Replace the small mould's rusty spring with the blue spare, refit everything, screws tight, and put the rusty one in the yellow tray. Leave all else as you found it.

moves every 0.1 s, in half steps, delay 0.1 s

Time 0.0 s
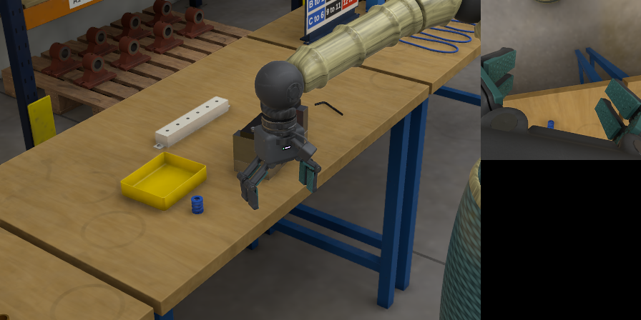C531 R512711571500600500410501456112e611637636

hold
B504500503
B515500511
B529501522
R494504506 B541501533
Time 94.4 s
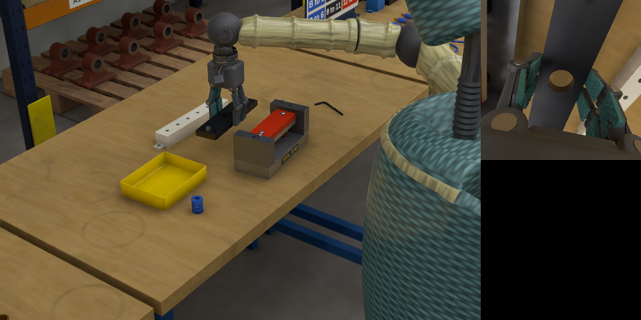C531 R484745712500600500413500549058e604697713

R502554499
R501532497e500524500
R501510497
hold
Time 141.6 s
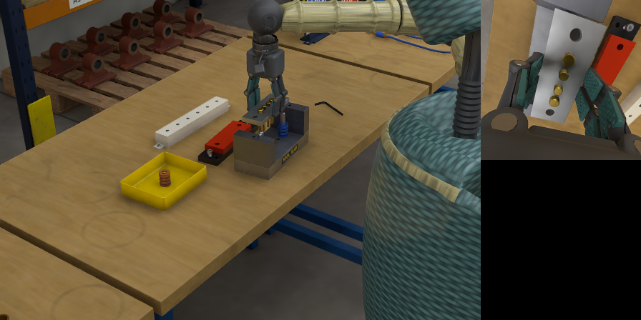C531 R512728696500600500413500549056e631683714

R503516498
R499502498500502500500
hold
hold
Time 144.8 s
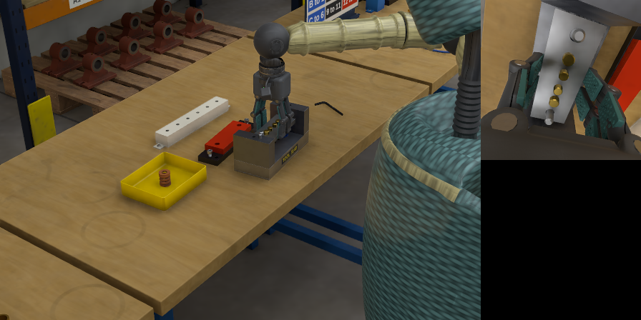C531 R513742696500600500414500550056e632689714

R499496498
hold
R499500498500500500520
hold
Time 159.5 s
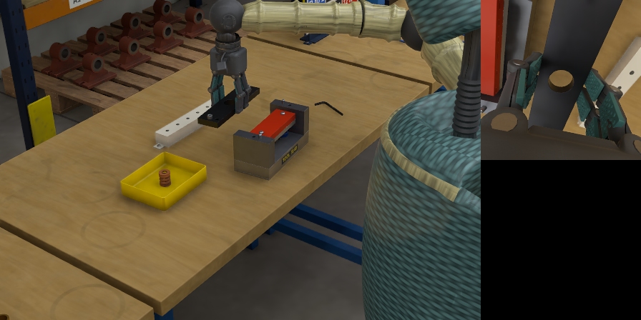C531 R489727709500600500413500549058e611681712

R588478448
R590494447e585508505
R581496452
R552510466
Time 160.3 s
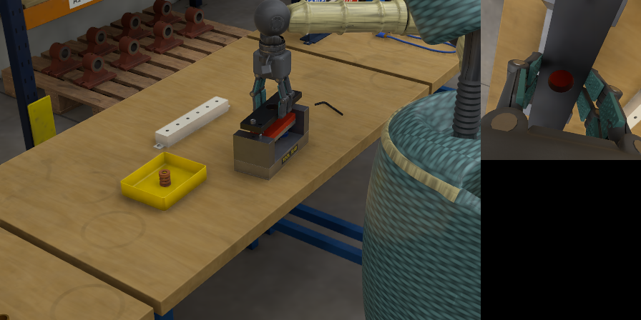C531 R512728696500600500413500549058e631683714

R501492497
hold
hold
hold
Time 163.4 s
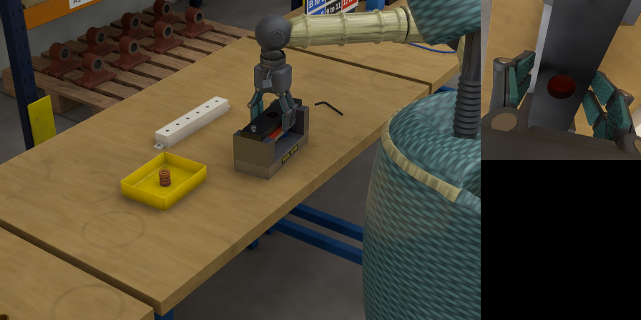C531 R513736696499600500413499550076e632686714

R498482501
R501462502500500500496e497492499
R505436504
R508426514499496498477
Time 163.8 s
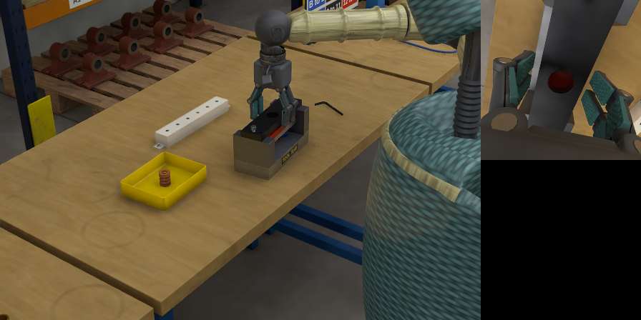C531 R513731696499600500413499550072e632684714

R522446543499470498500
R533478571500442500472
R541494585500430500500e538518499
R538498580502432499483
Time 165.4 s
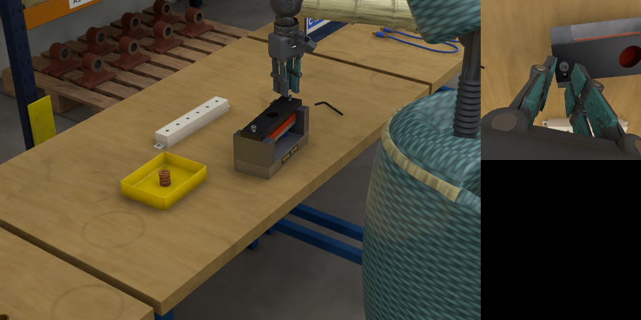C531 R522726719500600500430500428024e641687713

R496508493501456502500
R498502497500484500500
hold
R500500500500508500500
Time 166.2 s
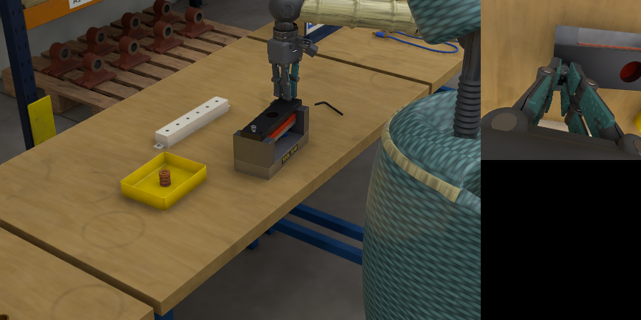C531 R522728719500600500421500439012e642687713

R512502505500602500500e511502499
R513502502500602500500e512496498
R513502499499602498500e512494498
R512502498499600498500e511498499
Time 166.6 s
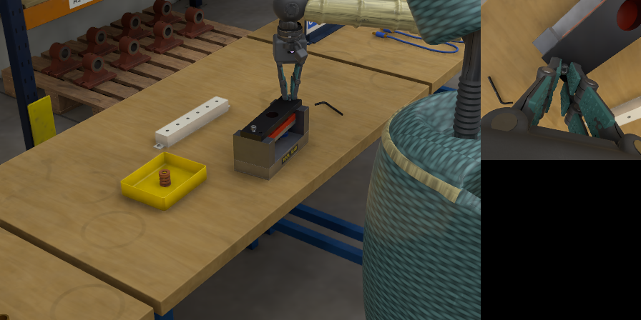C531 R525728720499600500401499513012e645686713

R510502494499596498500e511498499
R509502492501596497500e508492498
R509502491499596498500e508494498
R506502490500598500500e506498499
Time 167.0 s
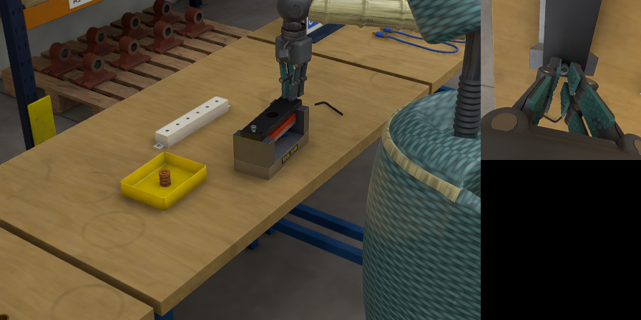C531 R527728718500600500436500576012e647685712

R505502488500598500500e506496499
R502500487499598498500e506494499
R500500488499598498500e502492499
R498500488500598500500e497492499
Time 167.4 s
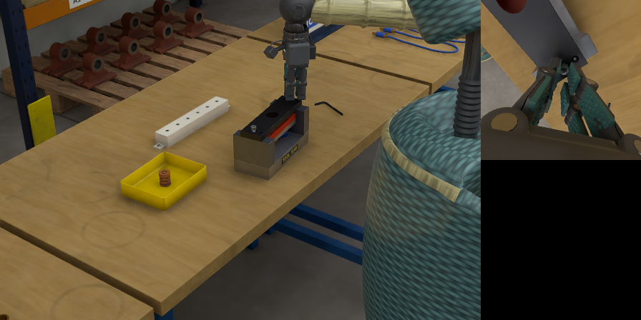C531 R528728716500600501505500600012e648684712

R496500489498598501500e497492499
R494500490498598501500e496496500
R492500491500596500500
R491500491500596500500
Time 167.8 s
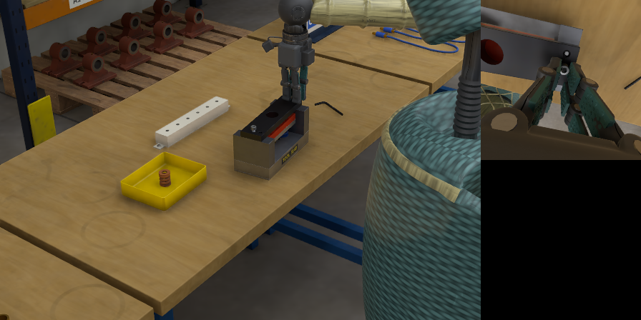C531 R527728714500600501571500570012e647682712

R489500492498598501500
R488500495498598501500e489498501
R487500498500600500500e489498501
R487500501500602500500e487492501
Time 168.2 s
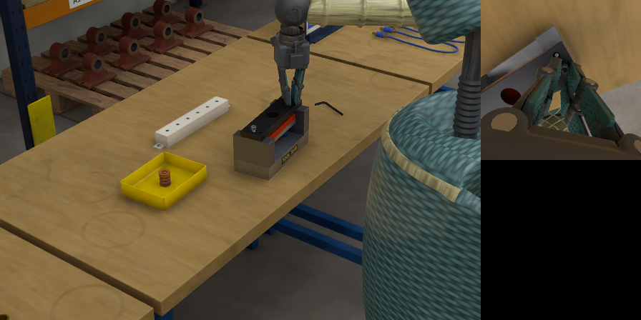C531 R525728713500600500600500503012e644680712

R488500502498602501500e487494501
R489500504498592501500
R495500503500554500500
hold
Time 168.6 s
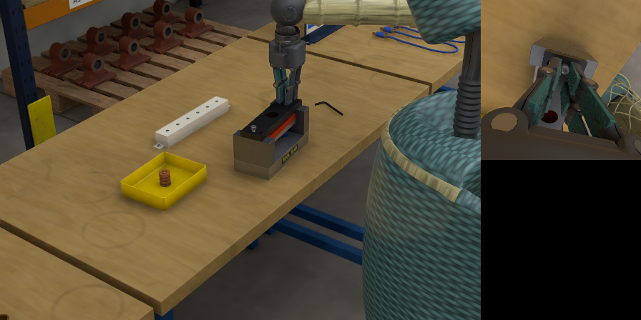C531 R522728714500600500578500437012e642679712

R499500498500502500500
hold
hold
R504500495500456500510
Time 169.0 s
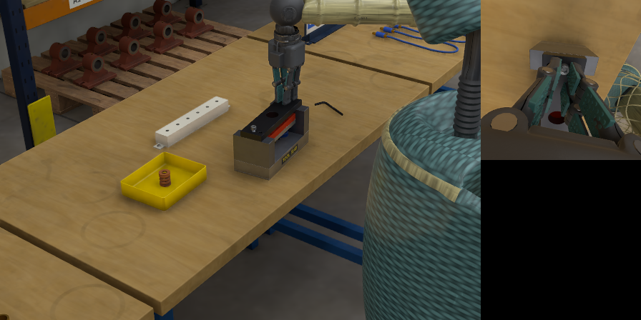C531 R522728714500600500576500435012e642679712

R508500493500414500500
R510498494500400500500e512512500
R512498498500400500500e512514500
R513500499500402500500e513510499
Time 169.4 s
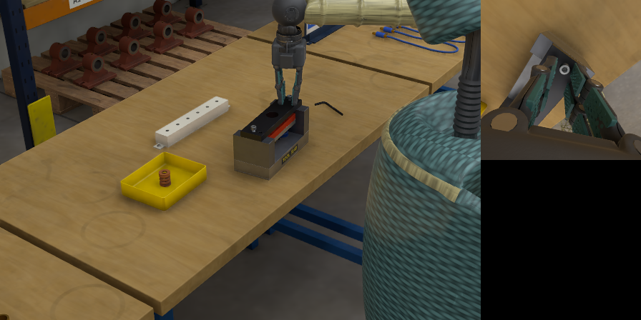C531 R525728713500600500600500500022e645681712

R512498500500402500500e513508499
R509498504500402500500e507512501
R508500507500404500500
R508502507500404500500
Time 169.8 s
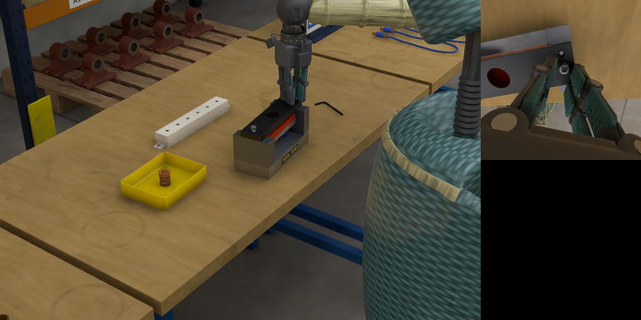C531 R527728714500600500574500568022e647683712

R508500509501402502500
R506498510501402502500e504508500
R501498511502402499500e501514502
R500500512502402499500e497512502
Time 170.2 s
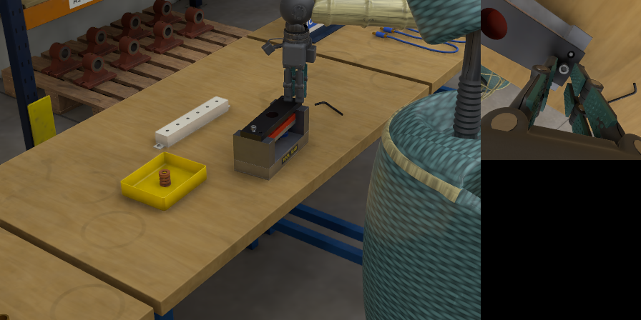C531 R528728716500600500508500600022e648684712

R497500511500402500500
R496500509500402500500
R493498508500402500500
R491500508500402500500e492508502
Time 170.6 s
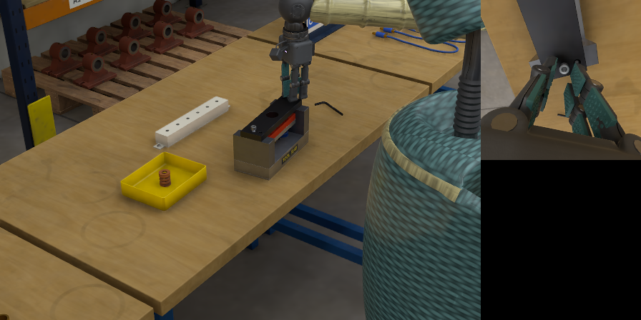C531 R527728719500600500438500578022e647685712

R490500506502402499500e486512503
R490500506502402499500e488506502
R488498502500402500500e488506502
R488498500500402500500
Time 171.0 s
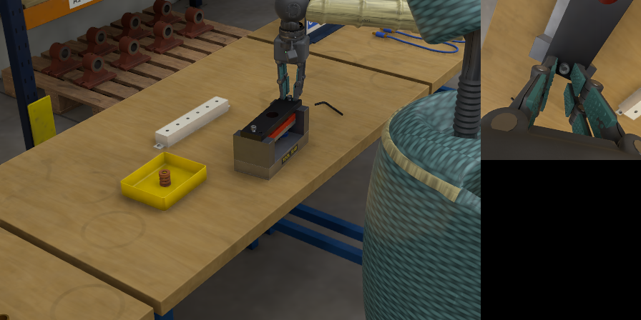C531 R525728720500600500401500515022e644687713

R487500498501400502500
R486500496501400502500
R487500493502398499500e488510502
R491498491502412499486
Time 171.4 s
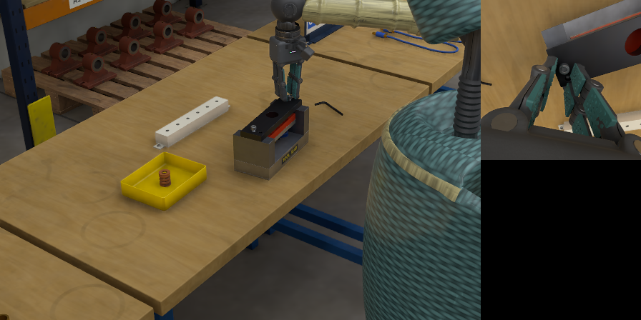C531 R522728719500600500419500442022e642688713

R498500497500484500500
R506498503500562500500
R512498505500596500500e511498499
R513498502500602500500
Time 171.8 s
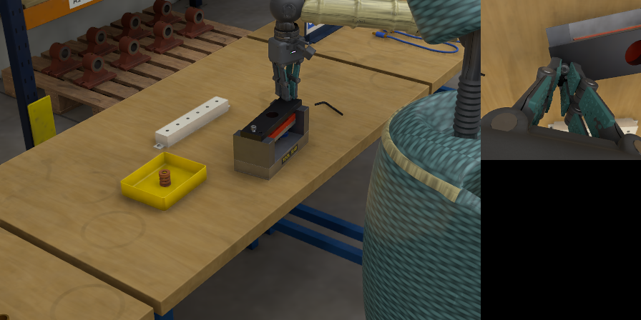C531 R523728720500600500407500464012e642687713

R512498500500602500500
R512498498500600500500
R511498496500598500500e511502499
R510498494498598501500
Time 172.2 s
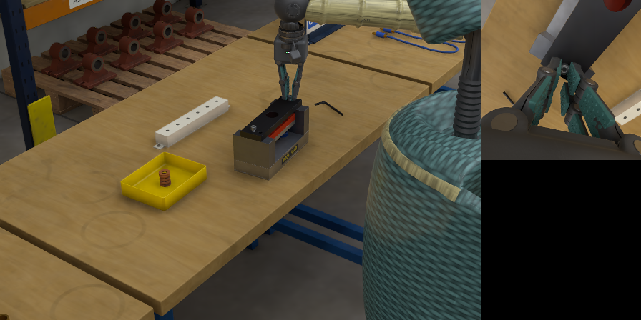C531 R526728720500600501408500539012e645686713

R509498492498598501500
R509498491499598498500
R506498490499598498500e506496499
R505498488500598500500e506498499
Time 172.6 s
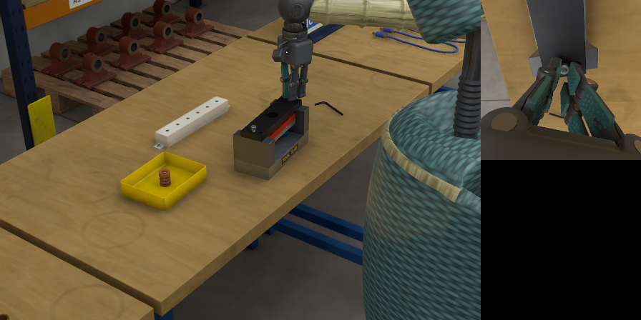C531 R528728718500600500459500591012e647685712

R502498487498598501500e502496499
R499498487498598501500e502494499
R498498488500598500500e497492499
R496498489500596500500e497492499
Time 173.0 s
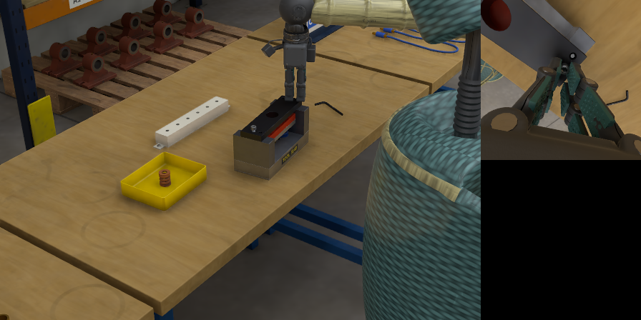C531 R528729715500600500532500595012e648684712

R492498491500598500500e496494500
R491498491500598500500
R489498492498598501500
R488498495500598500500e491492500
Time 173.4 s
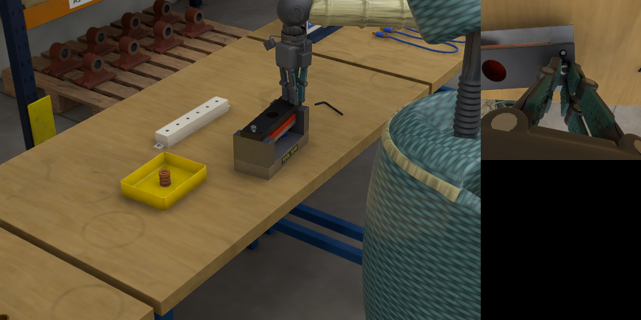C531 R526729713500600500588500548012e646682712

R488498495500598500500e491492500
R487498498501598502500e491494500
R487496501500598500500e491492500
R488496502500600500500e488488500
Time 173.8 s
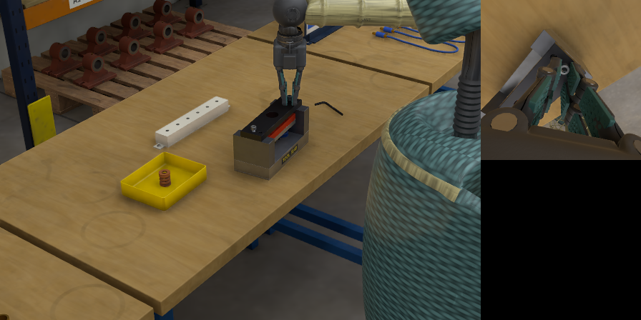C531 R524729713500600500597500475012e644680712

R489496504500594500500e493490499
R493496504501558502500e496498500
R498496501503520501500e500498500
hold
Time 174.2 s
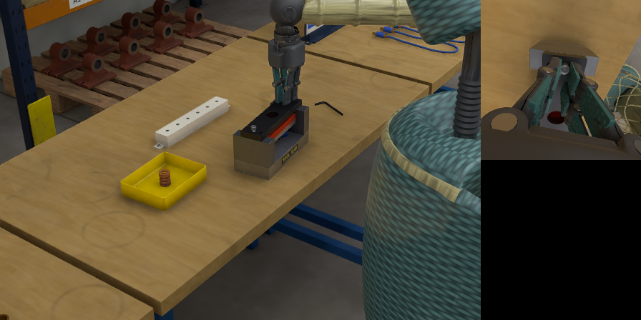C531 R522729713500600500576500435012e643679712

hold
R504496495500456500510
R510496494500412500500
R511496496502400499500e507512501
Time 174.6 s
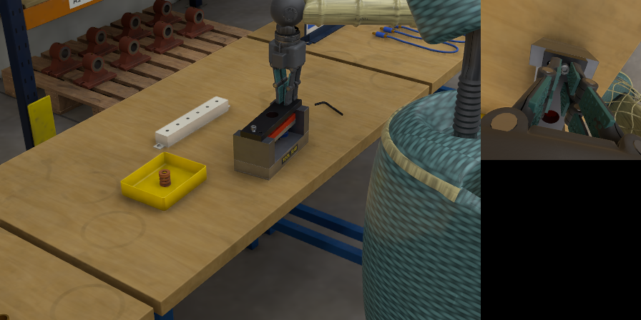C531 R523728713499600500593500463022e644679712

R511500496502402499500
R511502499500402500500
R510498501500402500500
R511498503500402500500e509508500
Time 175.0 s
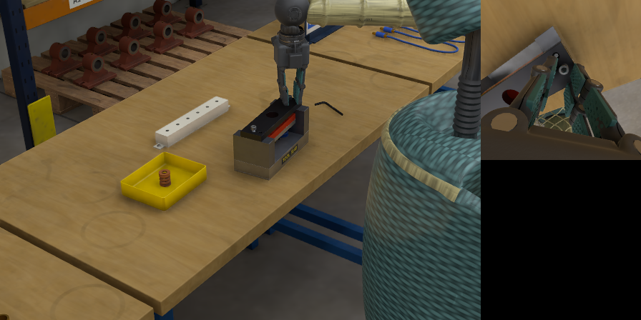C531 R526728713500600500593500536022e646681712

R510500506500402500500e507514501
R509502509500402500500e507514501
R508500509502402499500e504506500
R505498509502404499500e504504500
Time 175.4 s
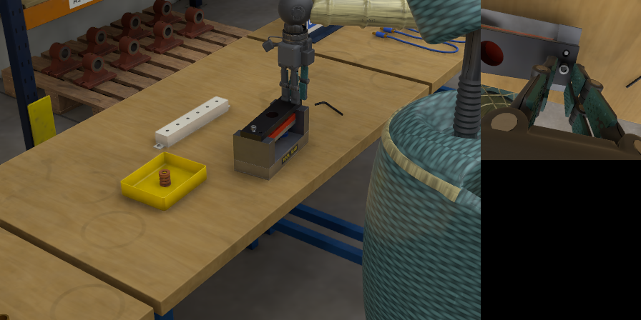C531 R528728715500600500543500590022e648683712

R501498511500404500500e503508501
R500500512500402500500e498508501
R497502511500402500500e498506501
R496500509500402500500e494504501
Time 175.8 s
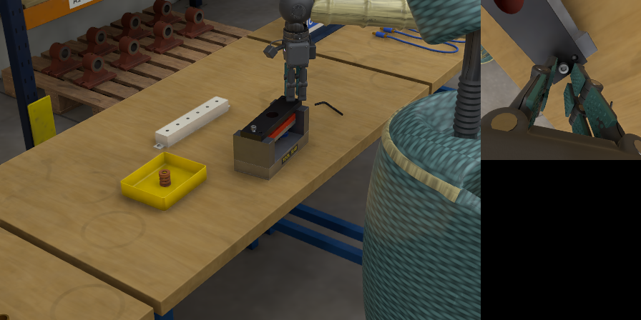C531 R528728717500600500471500596022e647685712

R493498508500402500500e492508502
R491498508500402500500e492508502
R491500508500402500500e488504502
R490500506503402501500e488506502
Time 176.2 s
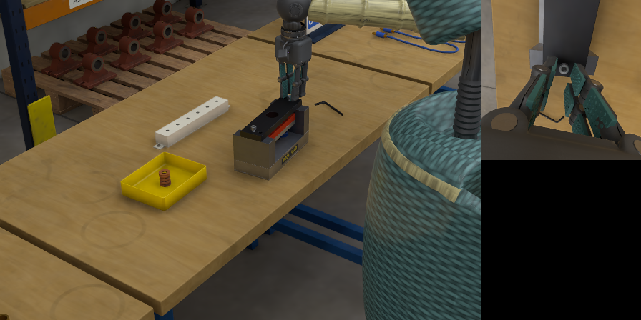C531 R526728719500600500413500550022e646686713

R488498502501402502500
R488500500500402500500
R487500498502400499500
R485500494502398499500e488508502
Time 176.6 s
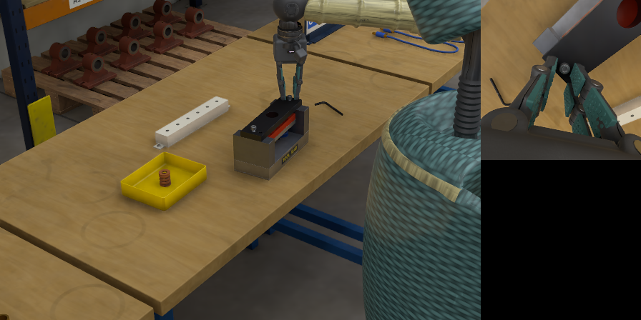C531 R524728720500600500403500477022e643686713

R487498493500398500500e488510502
R492500493500414500486e494504501
R499498498500484500500
R505498502500562500500
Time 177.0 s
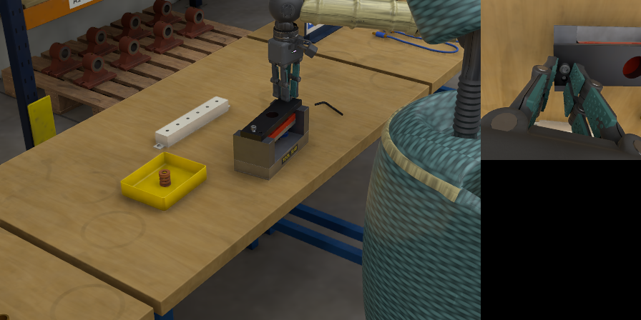C531 R522728719500600500426500433012e641687713

R510498506500596500500e511498499
R512498505500602500500e511502499
R513498502500602500500e511500499
R512498498500600500500
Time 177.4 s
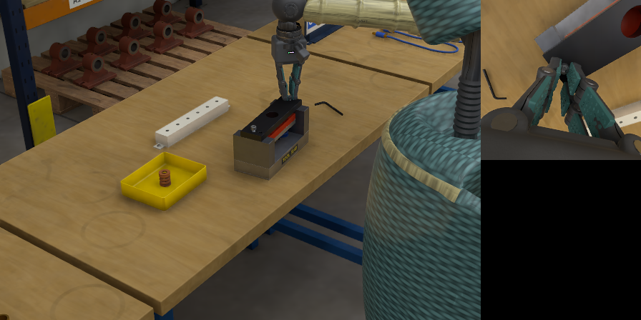C531 R525728720500600500400500502012e644687713

R511498496500598500500
R510498494499596498500
R509498492499596498500e506500499
R509498491500598500500
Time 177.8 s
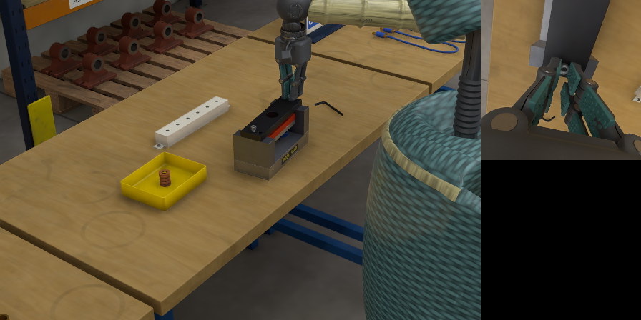C531 R527729719500600500428500569012e646686712

R506496490500598500500
R505496488499598498500
R502496487498598501500e502496499
R499496487498598501500e500500500
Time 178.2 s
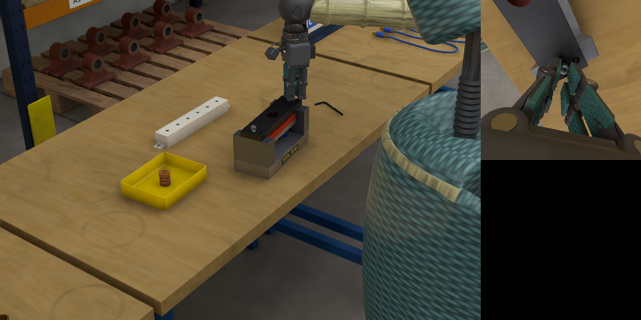C531 R528729716500600500495500600012e648684712

R498496488500598500500e500496500
R496496489500598500500
R494496490500598500500
R492496491500598500500e491494500
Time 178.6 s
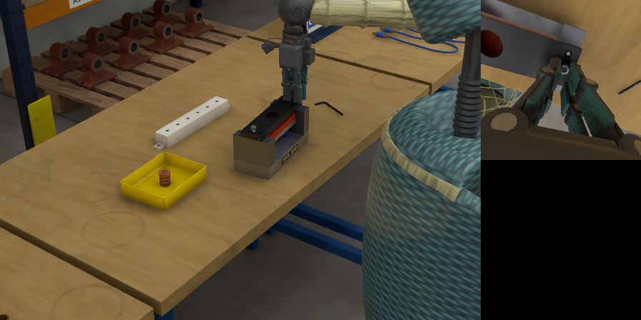C531 R527729714500600500564500577012e647682712

R491496491500598500500
R490496494501598502500
R488496495501598502500
R487496498500598500500e491492500
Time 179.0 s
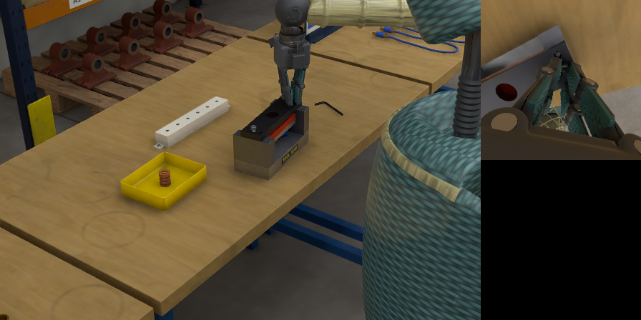C531 R525729713500600500599500513012e645680712

R487496501500598500500e489498501
R488496502500600500500e491494500
R489496504501594502500e493490499
R493496504501560502500
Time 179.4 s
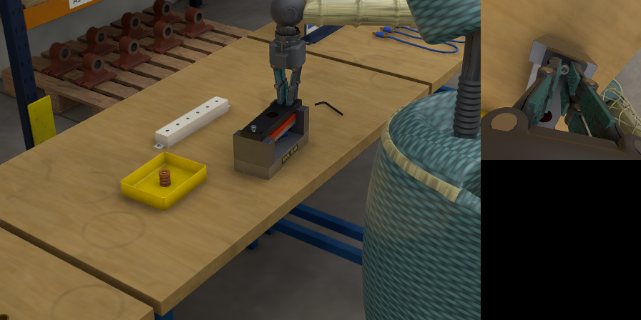C531 R522729713500600500582500442012e643679712

hold
hold
R500496500502500499500
hold
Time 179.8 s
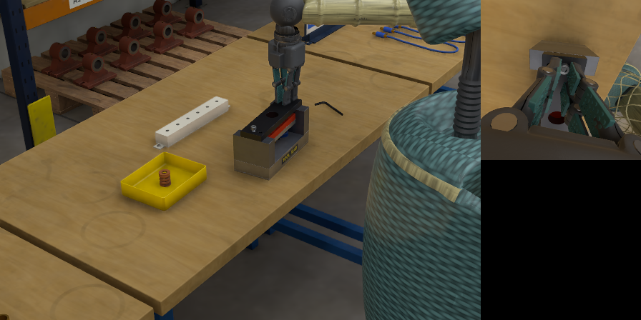C531 R522729714500600500576500435012e643679712

R501496497500492500510
R504496495500456500500
R508496493502418499500
R510498494502402499500e507510501
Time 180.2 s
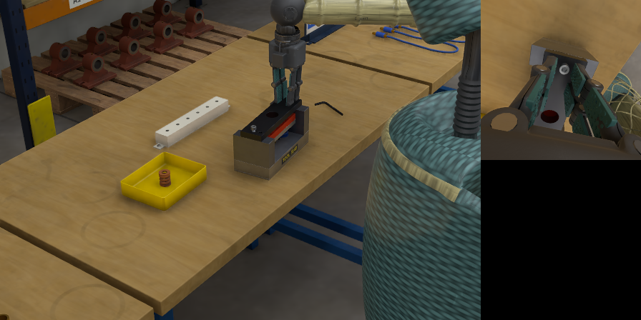C531 R523728713500600500593500462022e643679712

R512500498500400500500e512514500
R513502499500402500500e513510499
R512498500500404500500e513508499
R510498501500402500500e509508500
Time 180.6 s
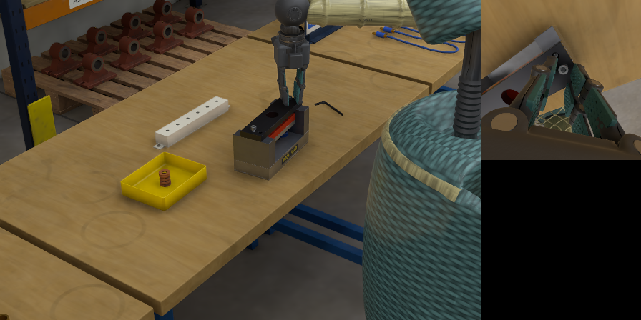C531 R526728713500600500593500536022e646681712

R508500507500402500500e509508500
R508500509500402500500e507512501
R508500509500404500500e507512501
R506500510502402499500e503510501
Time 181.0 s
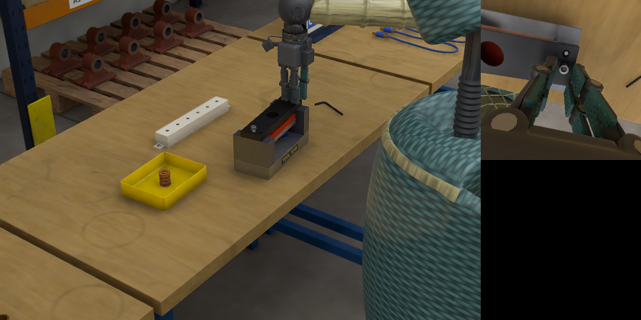C531 R528728715500600500544500590022e648684712

R501498511502402499500
R499498510500402500500
R499500510500402500500
R496500509500404500500e497512502
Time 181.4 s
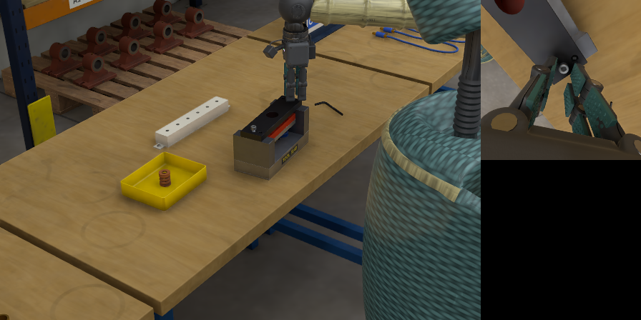C531 R528728717500600500471500596022e648684712

R493500508500402500500
R491500509500402500500
R491498508500404500500
R489498504501402502500e488508502
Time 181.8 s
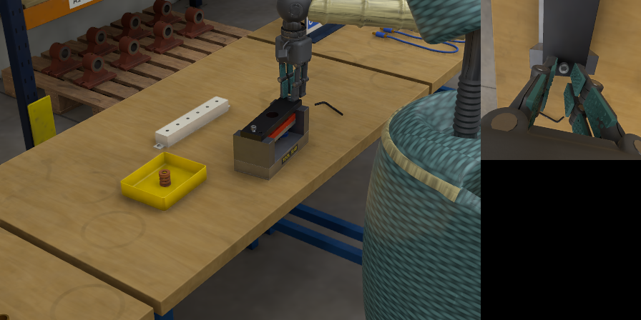C531 R526728719500600500414500551022e646686713

R488500502501402502500e488510502
R487500501502402499500e488506502
R487498498502400499500e483504503
R487500493500398500500e488506502
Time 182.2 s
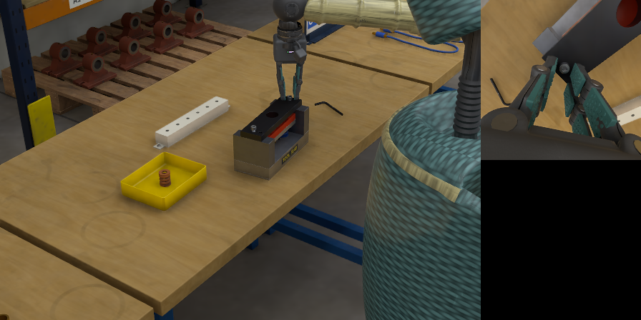C531 R524728720500600500403500477022e643687713

R489500492500398500500e489504501
R490498494500412500486e489502501
R497498499500484500500
R506498503500562500500
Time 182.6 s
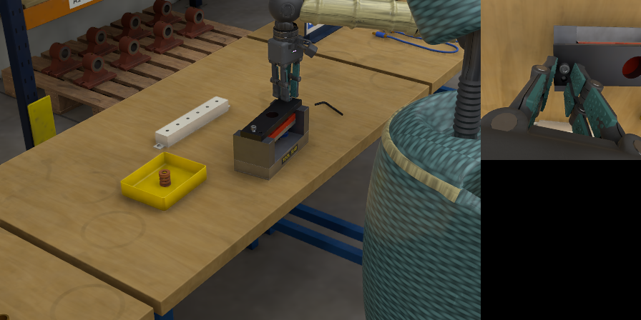C531 R522728719500600500426500433012e641688713

R512500505500596500500e511498499
R513500502500602500500e511500499
R513498499502602499500e512494498
R512498498502600499500e512494498
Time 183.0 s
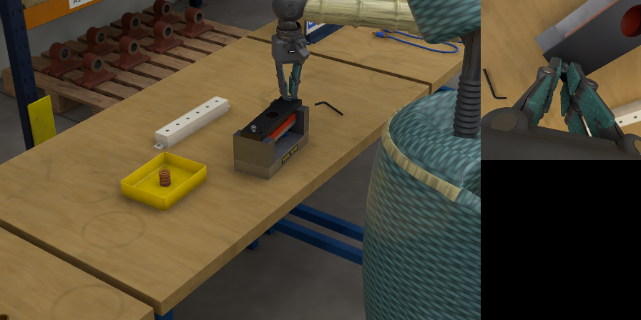C531 R525728720500600500400500502012e644687713

R511498496500598500500e512494498
R510500494497598499500e511498499
R509498492497598499500
R508498489500596500500
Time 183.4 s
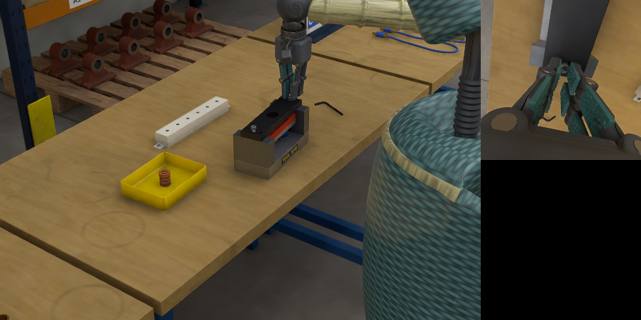C531 R527728719500600500428500570012e646686712

R505498488500598500500
R505498488500598500500e502498499
R502498487497598499500
R499498487498598501500
